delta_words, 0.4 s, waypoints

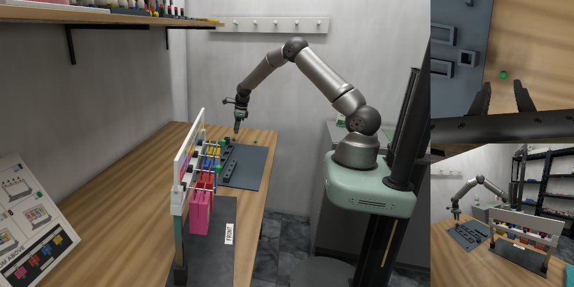R 118 508 1426, -15 99 0, 0 0 100, 36. Base. Camera 573, 0 38 92, 100 -1 0

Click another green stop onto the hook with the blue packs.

R left 9 down 51 away 3 tipaway 0
